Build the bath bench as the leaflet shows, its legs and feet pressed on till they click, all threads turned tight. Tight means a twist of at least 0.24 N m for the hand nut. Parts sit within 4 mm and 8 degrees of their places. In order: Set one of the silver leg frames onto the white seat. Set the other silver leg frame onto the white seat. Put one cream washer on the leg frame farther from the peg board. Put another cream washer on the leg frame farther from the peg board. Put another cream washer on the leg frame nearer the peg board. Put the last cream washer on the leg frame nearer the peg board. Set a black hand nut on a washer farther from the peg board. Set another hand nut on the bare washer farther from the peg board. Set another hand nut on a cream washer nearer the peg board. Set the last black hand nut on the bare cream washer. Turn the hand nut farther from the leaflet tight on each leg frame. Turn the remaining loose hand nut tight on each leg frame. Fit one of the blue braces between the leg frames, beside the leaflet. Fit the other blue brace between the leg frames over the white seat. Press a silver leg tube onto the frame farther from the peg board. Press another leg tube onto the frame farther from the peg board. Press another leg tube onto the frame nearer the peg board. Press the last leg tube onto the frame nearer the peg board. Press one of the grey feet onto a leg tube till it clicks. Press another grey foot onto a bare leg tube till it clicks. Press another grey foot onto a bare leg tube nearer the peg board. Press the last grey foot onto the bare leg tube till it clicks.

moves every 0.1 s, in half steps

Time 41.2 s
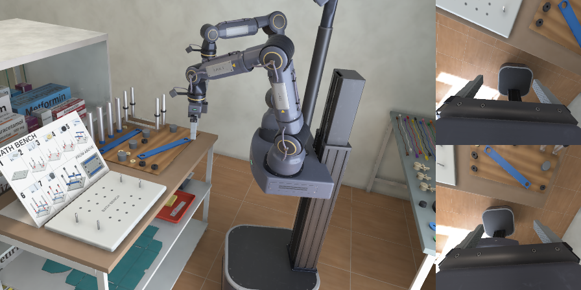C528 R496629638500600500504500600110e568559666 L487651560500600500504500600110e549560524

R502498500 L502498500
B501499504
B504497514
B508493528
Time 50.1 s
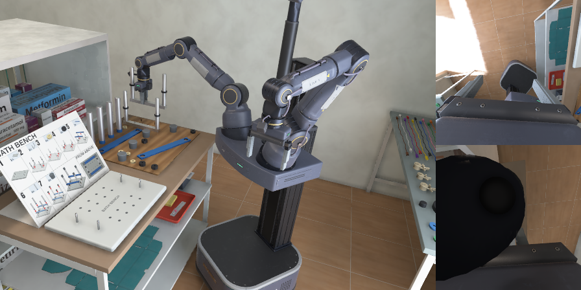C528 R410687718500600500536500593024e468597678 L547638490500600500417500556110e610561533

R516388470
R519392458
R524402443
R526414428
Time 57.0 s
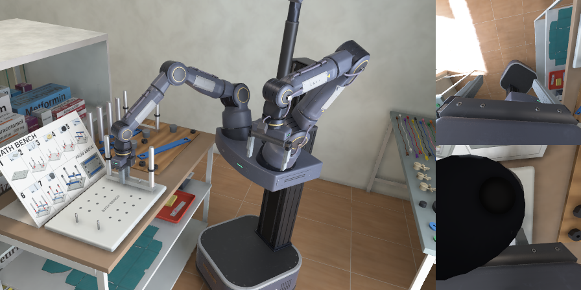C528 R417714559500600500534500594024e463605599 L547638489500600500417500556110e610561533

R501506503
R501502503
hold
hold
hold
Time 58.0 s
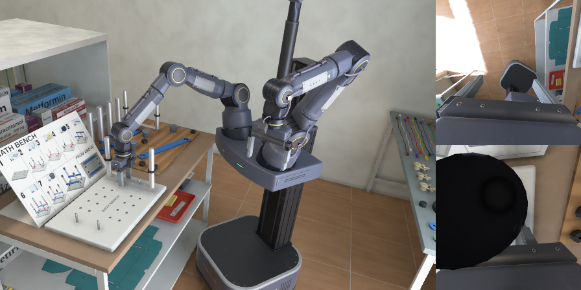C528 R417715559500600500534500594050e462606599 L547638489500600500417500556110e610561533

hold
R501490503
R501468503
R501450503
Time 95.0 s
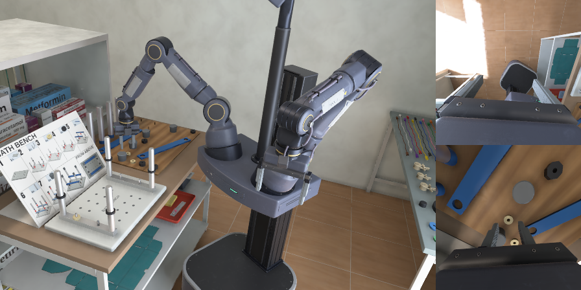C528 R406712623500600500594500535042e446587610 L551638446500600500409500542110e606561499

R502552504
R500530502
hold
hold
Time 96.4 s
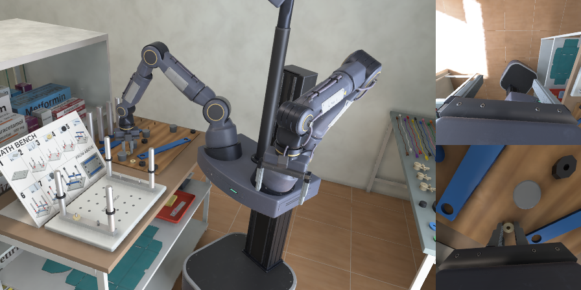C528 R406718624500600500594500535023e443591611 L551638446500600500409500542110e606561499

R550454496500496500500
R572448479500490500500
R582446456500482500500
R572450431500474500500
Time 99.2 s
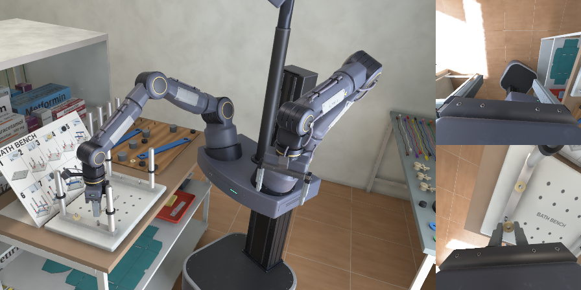C528 R411700488500600501480499598023e449601544 L551638446500600500409500542110e606562499

R501518494498484500500
R500520500
R500520502
R500512502
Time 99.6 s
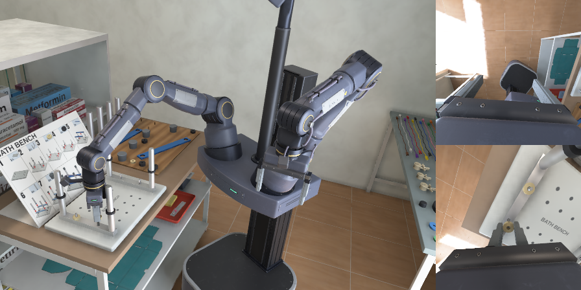C528 R411704487500600500473500596023e447604543 L551638446500600500409500542110e606561499

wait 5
R500498502
hold
R500498504
hold
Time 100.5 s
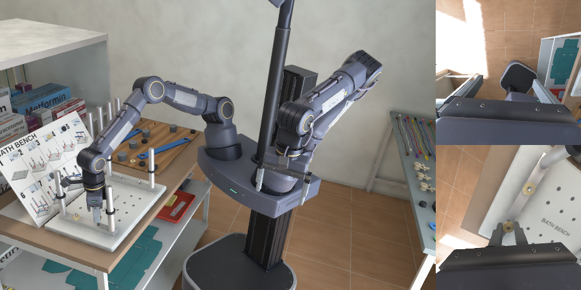C528 R411704487500600500474500596023e447605543 L551638446500600500409500542110e606561499

hold
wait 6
R500500500
R498500500
R498502500
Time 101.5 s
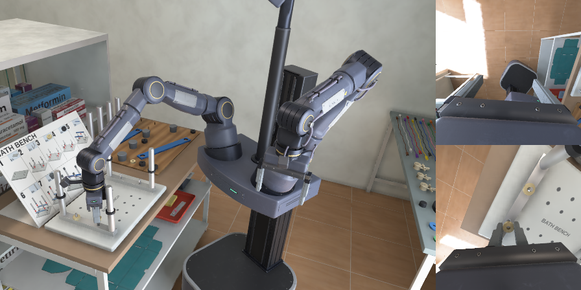C528 R410705487500600500474500596023e447605543 L551638446500600500409500542110e606561499

R500506502
R500510502
R500510502
R500508502
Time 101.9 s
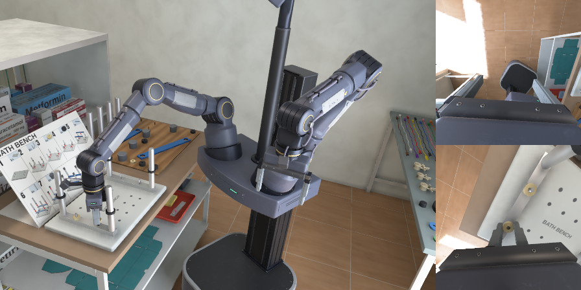C528 R410707487500600500474500596023e447606543 L551638446500600500409500542110e606561499

R502508502
R502508502
R500508502
R500508502
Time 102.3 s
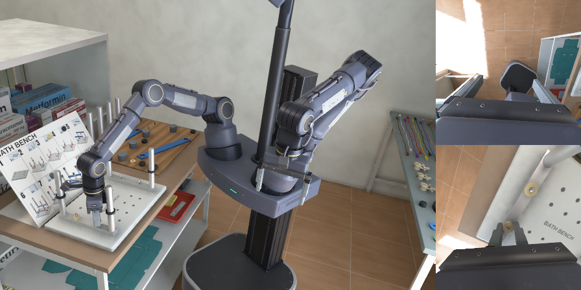C528 R410709487500600500474500596023e447607542 L551638446500600500409500542110e606561499

R500508502
R500508502
R500508502
R502508500
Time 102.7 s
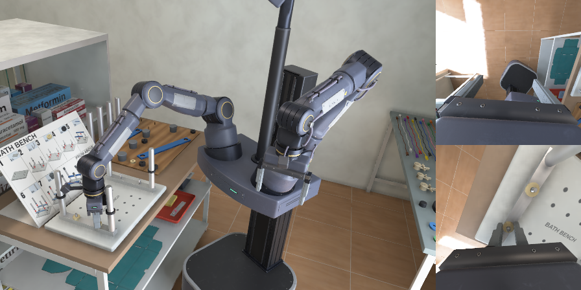C528 R410711487500600500474500596023e446609542 L551638446500600500409500542110e606561499

hold
hold
R500500502
hold
R500500502500500500519
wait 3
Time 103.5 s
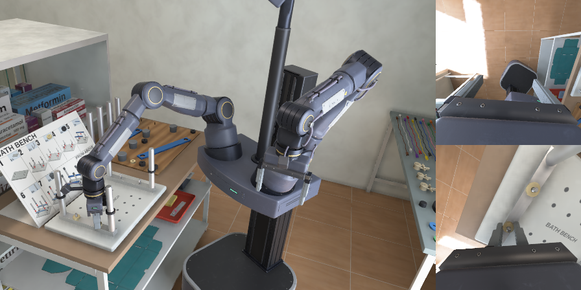C528 R410711487500600500474500596030e446609541 L551638446500600500409500542110e606561499

hold
hold
R500484502
R500460502
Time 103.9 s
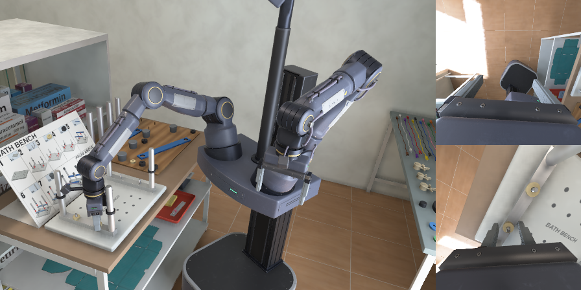C528 R410711487500600500474500596042e446609542 L551638446500600500409500542110e606561499

R499436508
R492424523
R486424547
R487434575
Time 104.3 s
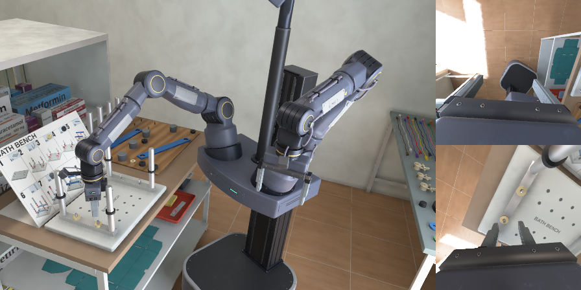C528 R409697491500600500474500596042e448599547 L551638446500600500409500542110e606561499

R493444595
R500454606500500502500
R506464612
R512470611
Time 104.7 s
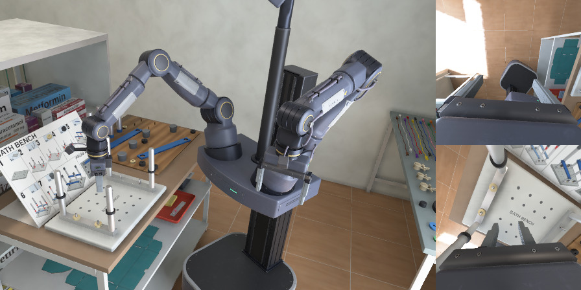C528 R408687512499600500474500596042e450584563 L551638446500600500409500542110e606561499

R516476611500502500500
R520478613
R522480610500500502500
R524482614
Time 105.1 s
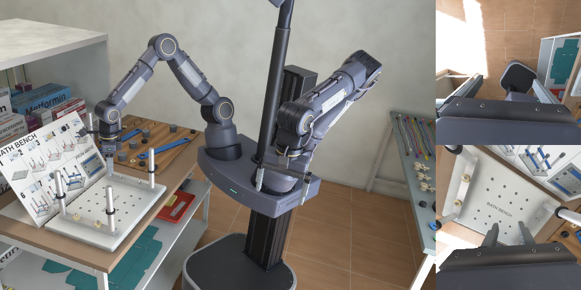C528 R412682535498600499474500597042e455574580 L551638446500600500409500542110e606561499

R526484612
R526486614500502500500
R526488610
R526490612500500502500
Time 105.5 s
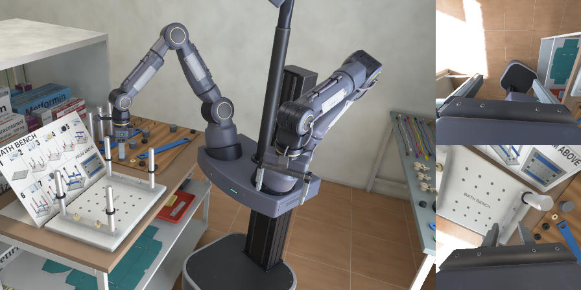C528 R417679558497600499475500597042e464567594 L551638446500600500409500542110e606561499

R528490610500500502500
R530490612
R530492614
R530492612500502502500
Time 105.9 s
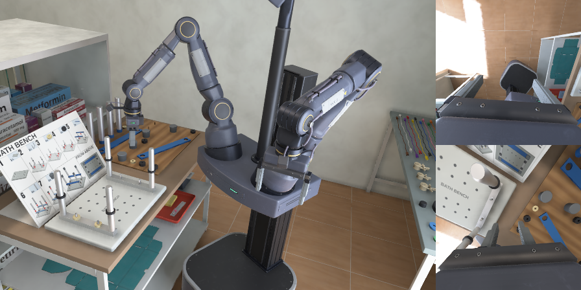C528 R423678581496600499475500597042e474563605 L551638446500600500409500542110e606561499

R530494612
R530494610500500502500
R530496610500500502500
R530498612
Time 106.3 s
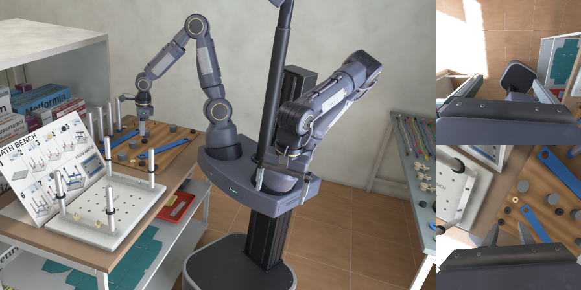C528 R429677604494600498475500597042e485560611 L551638446500600500409500542110e606561499

R530498612500502502500
R528498614
R528498614500500502500
R528500614500500502500
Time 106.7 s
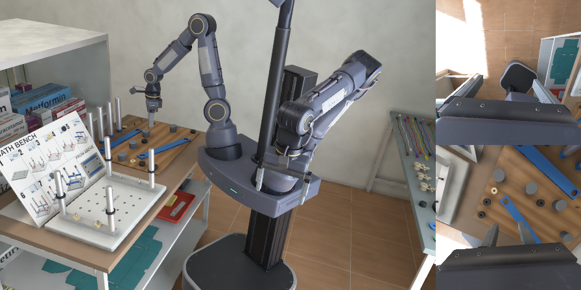C528 R435677627493600498476500597042e488560612 L551638446500600500409500542110e606561499

R528502612
R526504610500500502500
R524506610500500504500
R524506612
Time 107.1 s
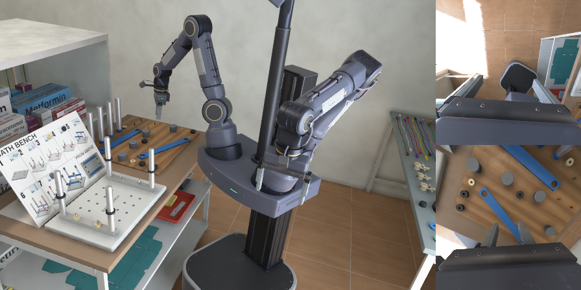C528 R440677650491600497477500597042e483562614 L551638446500600500409500542110e606561499

R522506612500500504500
R520508611
R516512615500502504500
R512514613
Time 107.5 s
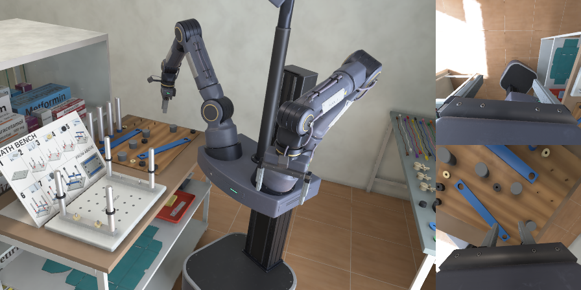C528 R444679674489599497478500597042e473569621 L551638446500600500409500542110e606561499

R506516612500500504500
R498522613501500506500
R483528604501502506500
R464534594501504506500
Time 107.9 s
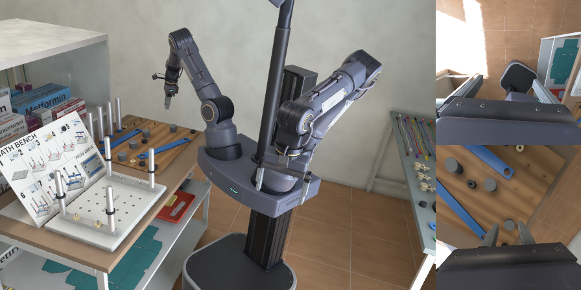C528 R444684697486599497478500598042e465582635 L551638446500600500409500542110e606561499

R441542576499504506500
R418546544499502508500
R403544513501502508500
R394540485501502506500
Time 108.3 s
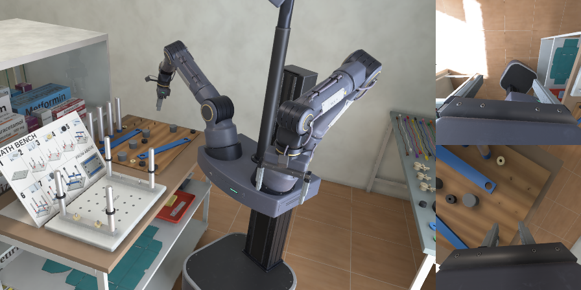C528 R428693708481598496480500598042e459598644 L551638446500600500409500542110e606561499

R393536468501502506500
R394534457
R400530457500502504500
R404526455
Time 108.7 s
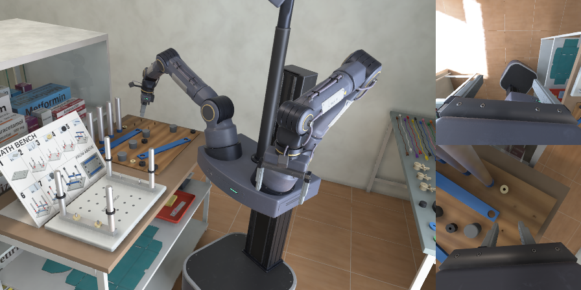C528 R406701700478598496481500598042e451606642 L551638446500600500409500542110e606561499

R414522462500502504500
R427518470
R440514483
R453510494500500502500
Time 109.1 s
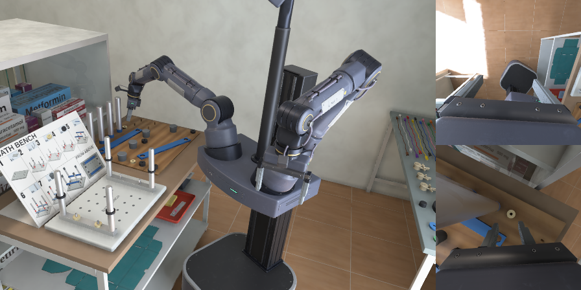C528 R390705694477597496482500598042e445614639 L551638446500600500409500542110e606561499

R466506507
R479502516
R489500517
hold
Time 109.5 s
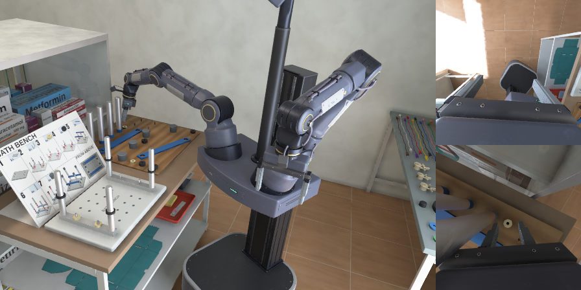C528 R385706696477597496482500598042e445622642 L551638446500600500409500542110e606561499

hold
hold
hold
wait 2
R504498498
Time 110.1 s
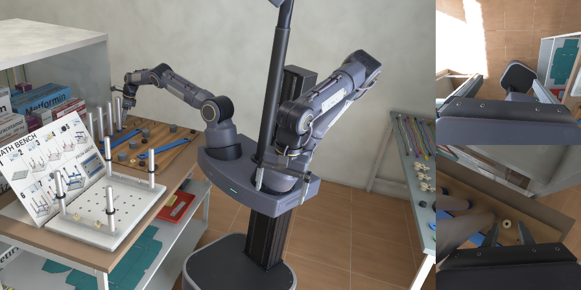C528 R385706697476597496482500598042e445623642 L551638446500600500409500542110e606561499

hold
hold
hold
R506520497
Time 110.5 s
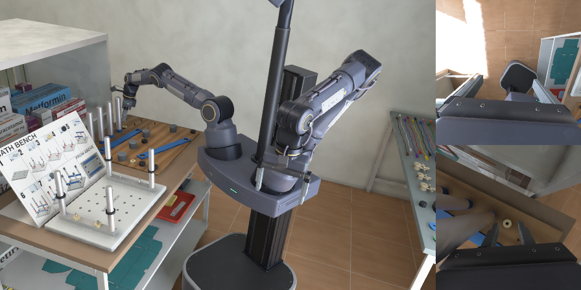C528 R385707697476597496482500598042e445622642 L551638446500600500409500542110e606561499

R510544495
R511558493
R508550495
R506532495
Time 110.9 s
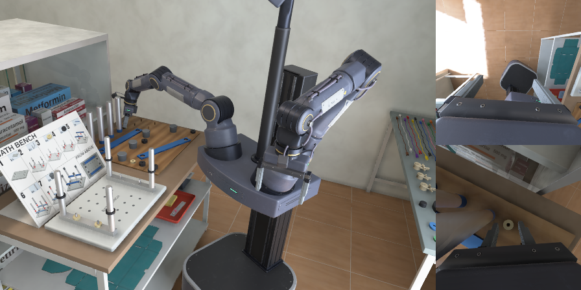C528 R386717696476597496482500598042e444627642 L551638446500600500409500542110e606561499

hold
hold
hold
R502498500500500500460
R502498500500500500460
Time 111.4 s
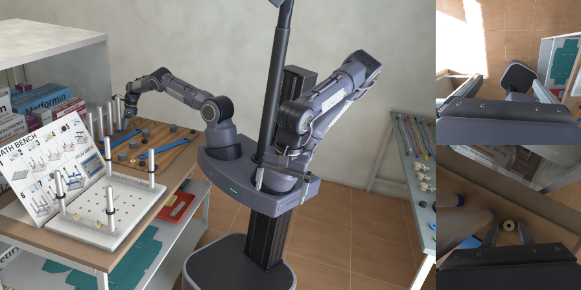C528 R387719695476597496482500598042e444628642 L551638446500600500409500542110e606561499

R502498500500500500460
hold
hold
R502496500500500500470
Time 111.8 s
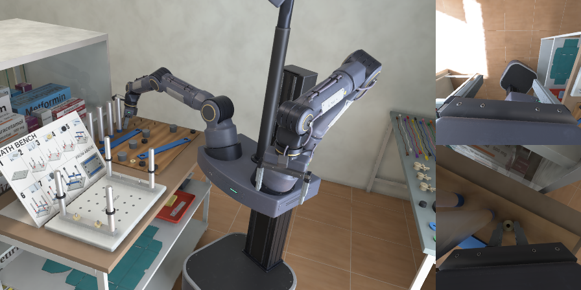C528 R386718695476597496482500598024e444628642 L551638446500600500409500542110e606561499

hold
hold
R502496500
R502484498
R506472497
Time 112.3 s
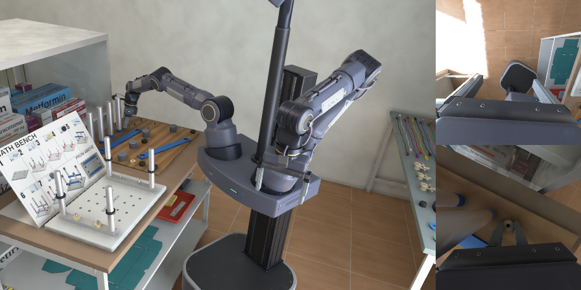C528 R387717695476597496482500598023e444627642 L551638446500600500409500542110e606561499

R531464485500502502500
R561466468500504500500
R573464441500506500500
R569466419498508500500e516392452
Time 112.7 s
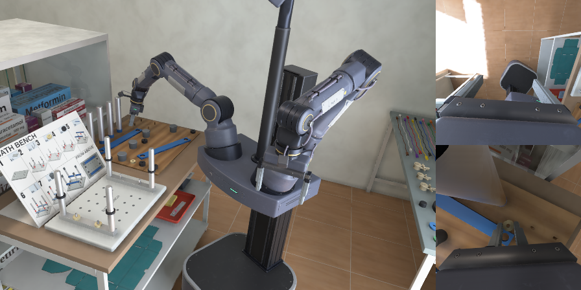C528 R398710687475597497486499599023e447609638 L551638446500600500409500542110e606561499

R560468404498510500500
R551468399500512498500
R543470396500512498500
R538470392500512498500
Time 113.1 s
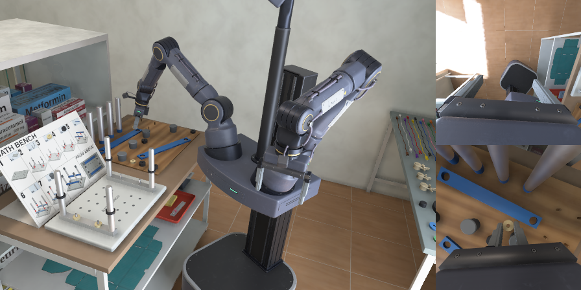C528 R407704666475597499494499600023e451589626 L551638446500600500409500542110e606561499

R534472392498512498500
R530472389498512500500
R526472387500512500500
R522474390500514500500
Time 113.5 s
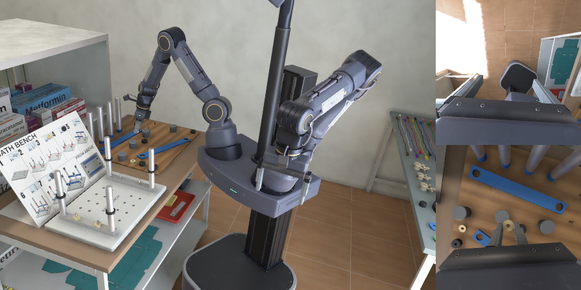C528 R413698644475597501502499600023e458576615 L551638446500600500409500542110e606561499

R518476390500514498500
R516476388498514498500
R514476388500514500500
R512478386500516500500
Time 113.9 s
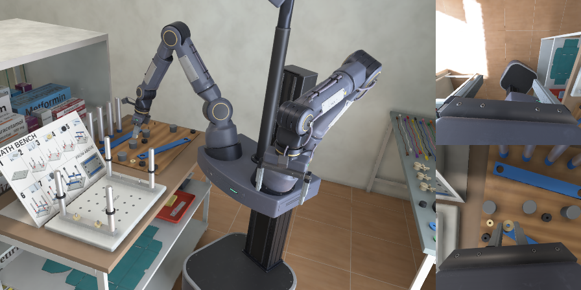C528 R416693621476597504513499599023e463569602 L551638446500600500409500542110e606561499

R509478383500516500500
R505480383498516500500
R504482383498518500500e522492386
R502484385500518500500
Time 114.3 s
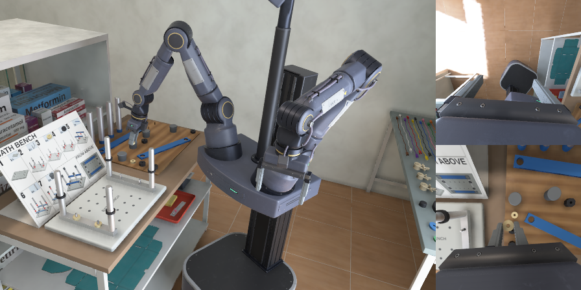C528 R417690597477597506526500597023e467565582 L551638446500600500409500542110e606561499

R499488382500520500500
R498492386500522500500
R494500386498526500500
R490508390498530502500
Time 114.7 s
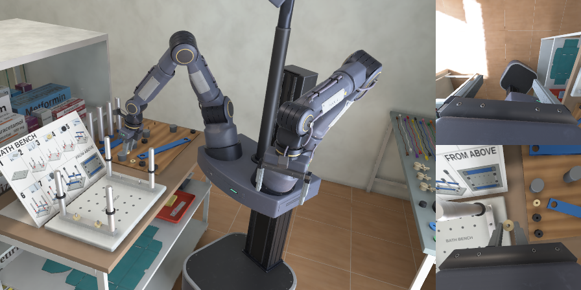C528 R416689574478597511542500591023e475569555 L551638446500600500409500542110e606561499

R487522405498536500500
R488534429498538500500
R488546459498540500500
R493550485498536500500
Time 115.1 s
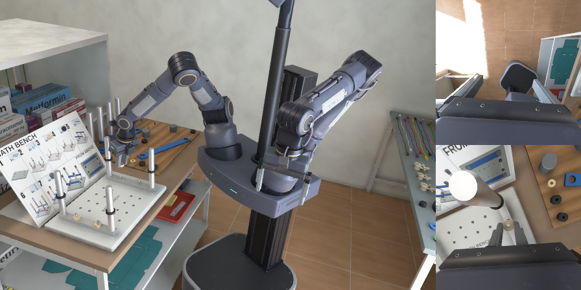C528 R414696560482597516565500576023e477582536 L551638446500600500409500542110e606561499

R496544498500524500500
R500532502500510500500
R502522502
R500514502
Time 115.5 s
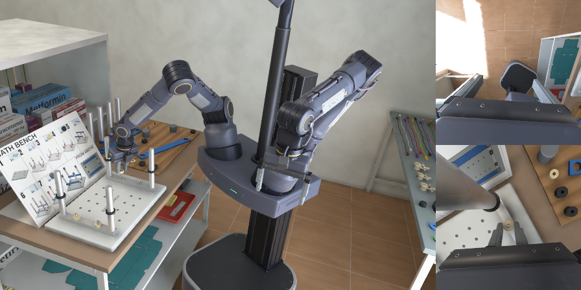C528 R414703560483597517570500571023e473588532 L551638446500600500409500542110e606561499

R500508502
hold
hold
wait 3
R498498502
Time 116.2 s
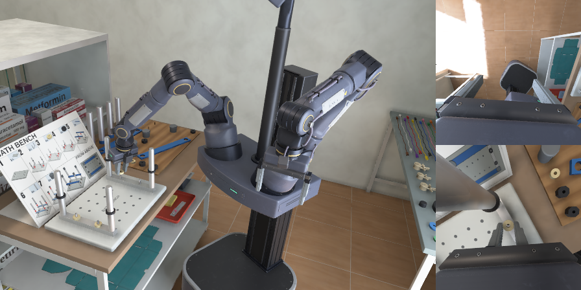C528 R413704560483597517570500571023e472588532 L551638446500600500409500542110e606561499

hold
hold
hold
R502500502
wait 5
R500500502
R500504502
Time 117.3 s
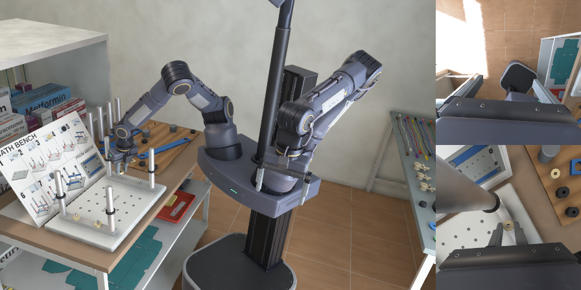C528 R413704561483597517570500571023e472588532 L551638446500600500409500542110e606561499

R500508502
R500510502
R502510502
R502510502
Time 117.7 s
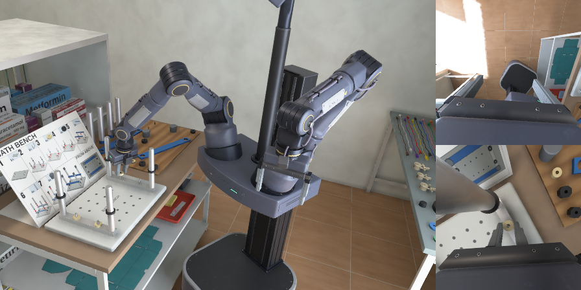C528 R413706561483597517570500571023e471589532 L551638446500600500409500542110e606561499

R500498502
hold
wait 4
R502500502
R504500502
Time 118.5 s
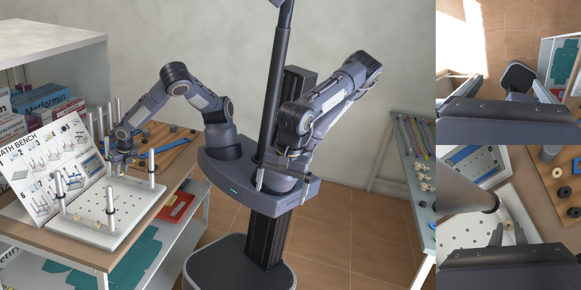C528 R413705561483597517570500571023e471589532 L551638446500600500409500542110e606561499

R504502500
hold
R500500500
R500498502
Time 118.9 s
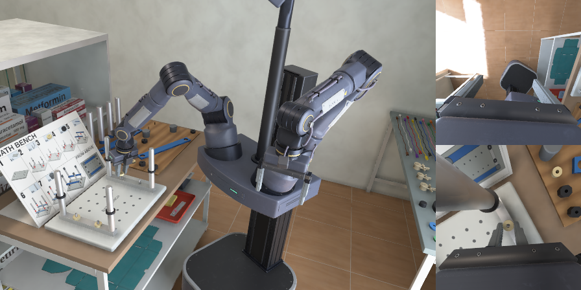C528 R413706560483597517570500571023e471590532 L551638446500600500409500542110e606561499

R500498504
hold
R500500502
R500504500
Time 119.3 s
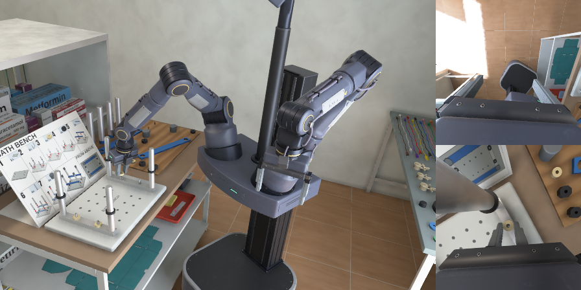C528 R413706561483597517570500571023e471589532 L551638446500600500409500542110e606561499

R500510502
R500512502
R500510502
R500510502
